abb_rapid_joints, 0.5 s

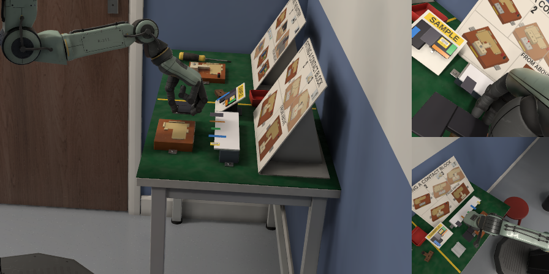R joints -4 -11 109 -17 -65 26, 500 -5 76, -1 -2 -100, 94 -33 0, 36, tips 20 27 149, 31 82 150, 8 83 150, -14 51 68. Torso joints 787. Base. Camera -29 -1814 861, 29 86 -42, 96 -29 5
MoveAbsJ [-4.4,-11.2,109.4,-16.7,-65.2,25.8], vmax, fine, tool0;
g_MoveTo 36.1;
Set_thumb [19.8,27.1,148.7];
Set_index [30.8,82.1,150.4];
Set_middle [8.1,82.6,149.6];
Set_ring [-14.1,51.5,68.0];
Set_torso [786.9];
Set_base [0.0,0.0,0.0];

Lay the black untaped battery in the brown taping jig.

MoveAbsJ [9.7,-15.0,110.8,-10.5,-60.2,11.6], vmax, fine, tool0;
g_MoveTo 21.4;
Set_thumb [20.5,38.8,146.9];
Set_index [30.1,75.7,149.1];
Set_middle [8.0,77.5,148.0];
Set_ring [-14.1,51.6,68.0];
